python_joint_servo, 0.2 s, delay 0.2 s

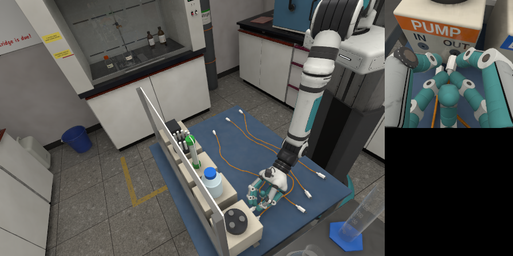R joints -39 78 90 12 -47 141, 617 402 58, 74 41 -53, -9 -72 -69, 22, tips 0 -28 146, 27 -9 147, 5 7 147, 12 -17 93, -7 -2 147. Torso joints 928. Base. Camera 799 718 775, -4 -75 -66, -96 20 -18
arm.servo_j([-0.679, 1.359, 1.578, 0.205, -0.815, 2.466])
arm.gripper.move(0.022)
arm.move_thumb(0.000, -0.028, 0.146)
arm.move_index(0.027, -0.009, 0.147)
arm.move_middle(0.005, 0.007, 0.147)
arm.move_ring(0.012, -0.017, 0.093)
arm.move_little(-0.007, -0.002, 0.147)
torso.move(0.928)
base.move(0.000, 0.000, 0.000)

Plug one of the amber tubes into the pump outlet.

arm.servo_j([-0.674, 1.362, 1.562, 0.202, -0.802, 2.464])
arm.gripper.move(0.020)
arm.move_middle(0.005, 0.004, 0.145)
arm.move_little(-0.006, -0.002, 0.145)
